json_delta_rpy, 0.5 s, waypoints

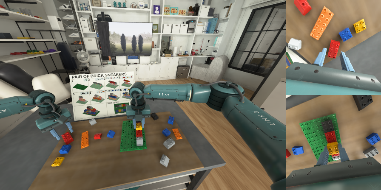R 474 -47 69, 0 0 -100, -6 -100 0, 30. L 491 325 57, 1 0 -100, -66 75 -1, 44. Base. Camera 119 -14 464, 85 -13 -50, -15 -99 0

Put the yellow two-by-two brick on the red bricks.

{"right": {"position": {"x": 1.5, "y": 1.0, "z": -8.7}, "rotation": {"roll": 0.0, "pitch": -0.1, "yaw": 0.5}, "grip": 0.00}, "left": {"position": {"x": 0.0, "y": 0.1, "z": 0.0}}, "base": {"forward": -0.1, "left": 0.2, "turn_left": 0.0}}
